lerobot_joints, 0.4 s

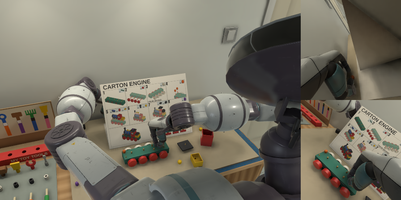R joints 97 34 -84 120 37 -82 72, 645 31 66, -1 0 -100, 97 24 -1, 0, tips 19 46 152, 27 61 154, 9 54 85. L joints 101 24 -75 41 113 -66 -72, 949 161 22, 2 -7 -100, -22 97 -8, 11, tips 24 -36 133, 26 -81 135, 9 -54 92. Torso joints 420. Base. Camera -66 326 822, 78 -28 -56, -33 -94 2
{"right_j1.pos": 97.1, "right_j2.pos": 34.4, "right_j3.pos": -83.5, "right_j4.pos": 120.5, "right_j5.pos": 37.1, "right_j6.pos": -81.9, "right_j7.pos": 72.1, "right_grip.pos": 0, "right_thumb_x.pos": 19.4, "right_thumb_y.pos": 46.1, "right_thumb_z.pos": 151.9, "right_index_x.pos": 27.1, "right_index_y.pos": 61.3, "right_index_z.pos": 154.2, "right_middle_x.pos": 8.8, "right_middle_y.pos": 54.5, "right_middle_z.pos": 85.2, "left_j1.pos": 101.4, "left_j2.pos": 24.4, "left_j3.pos": -74.8, "left_j4.pos": 40.9, "left_j5.pos": 113.2, "left_j6.pos": -66.3, "left_j7.pos": -72.5, "left_grip.pos": 9, "left_thumb_x.pos": 23.7, "left_thumb_y.pos": -35.9, "left_thumb_z.pos": 132.9, "left_index_x.pos": 25.9, "left_index_y.pos": -80.6, "left_index_z.pos": 134.9, "left_middle_x.pos": 9.0, "left_middle_y.pos": -54.5, "left_middle_z.pos": 92.4, "t1.pos": 419.5, "forward.pos": 0.0, "left.pos": 0.0, "turn_left.pos": 0.0}

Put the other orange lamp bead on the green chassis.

{"right_j1.pos": 97.0, "right_j2.pos": 34.4, "right_j3.pos": -83.6, "right_j4.pos": 120.5, "right_j5.pos": 36.9, "right_j6.pos": -81.8, "right_j7.pos": 72.2, "right_grip.pos": 0, "right_thumb_x.pos": 20.4, "right_thumb_y.pos": 47.1, "right_thumb_z.pos": 151.2, "right_index_x.pos": 26.9, "right_index_y.pos": 65.1, "right_index_z.pos": 154.1, "right_middle_x.pos": 8.8, "right_middle_y.pos": 54.5, "right_middle_z.pos": 85.3, "left_j1.pos": 100.5, "left_j2.pos": 24.2, "left_j3.pos": -74.4, "left_j4.pos": 40.6, "left_j5.pos": 112.9, "left_j6.pos": -65.8, "left_j7.pos": -73.1, "left_grip.pos": 10, "left_thumb_x.pos": 23.8, "left_thumb_y.pos": -35.5, "left_thumb_z.pos": 132.9, "left_index_x.pos": 25.5, "left_index_y.pos": -80.6, "left_index_z.pos": 134.8, "left_middle_x.pos": 9.0, "left_middle_y.pos": -54.5, "left_middle_z.pos": 92.6, "t1.pos": 419.5, "forward.pos": 0.0, "left.pos": 0.0, "turn_left.pos": 0.0}
